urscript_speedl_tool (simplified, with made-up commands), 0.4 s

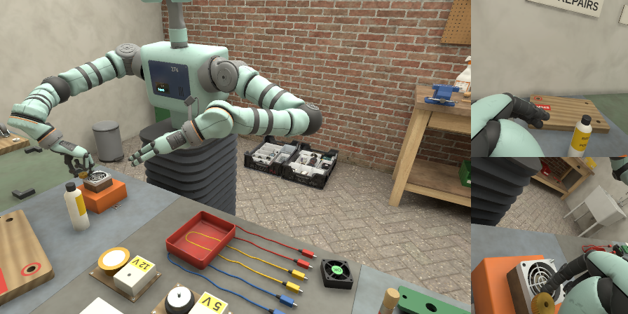R -449 444 737, -1 100 0, 100 1 7, 13, tips 9 23 104, 16 60 106, 6 37 53. L -214 325 650, -71 58 41, 50 0 87, 81, tips 13 10 103, 18 -89 104, 3 -89 105. Base. Camera 544, 1 45 89, 100 -3 0

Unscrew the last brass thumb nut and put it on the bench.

right: speedl(in_tool([-0.002, 0.000, 0.002, 0.01, 0.00, 2.09]), a=5)
right: rq_move(200)
right: set_thumb([0.003, -0.008, 0.001])
right: set_index([-0.004, 0.005, 0.000])
right: set_middle([0.000, -0.003, 0.008])
left: speedl(in_tool([-0.001, 0.000, -0.001, 0.00, 0.00, 0.00]), a=5)
left: rq_move(0)
left: set_thumb([0.000, 0.000, 0.000])
left: set_index([0.000, 0.000, 0.000])
left: set_middle([0.000, 0.000, 0.000])
set_base([0.000, 0.000, 0.000])
